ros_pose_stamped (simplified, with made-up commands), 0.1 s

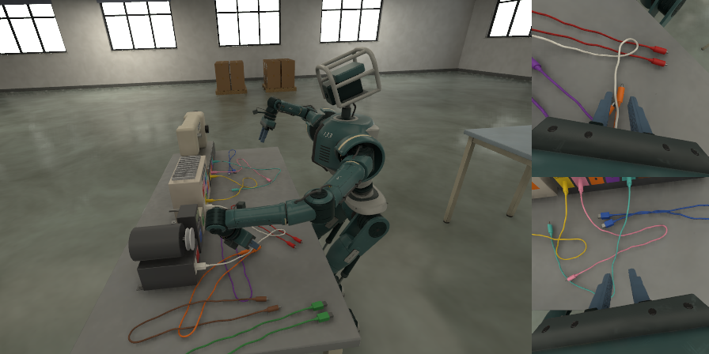R 356 -371 172, 37 7 -93, 17 -99 0, 29. L 465 356 43, -48 -39 -79, -64 77 0, 29. Base. Camera 479 1109 672, -8 -89 -45, -99 11 -3
right_pose: {position: {x: 0.3564, y: -0.3707, z: 0.1720}, orientation: {x: -0.978, y: -0.082, z: -0.191, w: 0.018}}
right_gripper: {position: 0.0295}
left_pose: {position: {x: 0.4653, y: 0.3557, z: 0.0435}, orientation: {x: 0.323, y: -0.888, z: 0.109, w: 0.308}}
left_gripper: {position: 0.0287}
base: {forward: 0.0000, left: 0.0000, turn_left: 0.000}

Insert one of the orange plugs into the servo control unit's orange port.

left_pose: {position: {x: 0.4535, y: 0.3483, z: 0.0292}, orientation: {x: 0.324, y: -0.888, z: 0.110, w: 0.308}}
